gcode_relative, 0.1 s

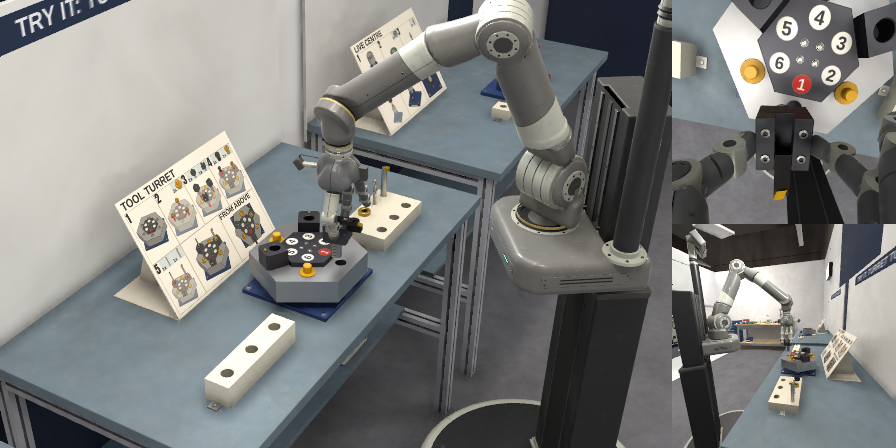R 502 -89 1012, -2 -2 -100, -43 -90 2, 46, tips 0 -36 176, 30 102 174, 0 33 178, -30 105 172. Base. Camera 699 1713 2133, -9 -84 -53, -99 10 1

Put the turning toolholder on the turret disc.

G91 G1 X-3.0 Y-3.9 Z-6.4 A-0.3 B0.5 C-2.5 S30.6
